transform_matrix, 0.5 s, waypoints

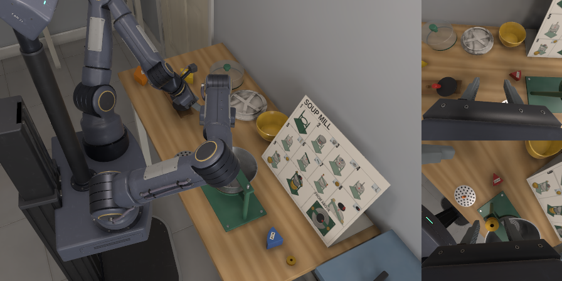R 426 -12 211, 0 0 -100, 92 -38 1, 54. L 413 181 185, 57 7 -82, 12 -99 0, 54. Base. Camera 152 -863 1225, 19 63 -76, 96 -28 0
right matrix: 0.381 0.924 0.005 0.426 0.924 -0.381 -0.002 -0.012 0.000 0.005 -1.000 0.211; gripper: 0.054
left matrix: 0.812 0.115 0.573 0.413 0.094 -0.993 0.067 0.181 0.576 0.000 -0.817 0.185; gripper: 0.054
base: 0.000 0.000 0.000

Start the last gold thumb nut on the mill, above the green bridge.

right matrix: 0.368 0.930 0.004 0.443 0.930 -0.368 -0.001 -0.033 0.000 0.004 -1.000 0.253
left matrix: 0.812 0.115 0.573 0.412 0.093 -0.993 0.068 0.181 0.577 -0.001 -0.817 0.185
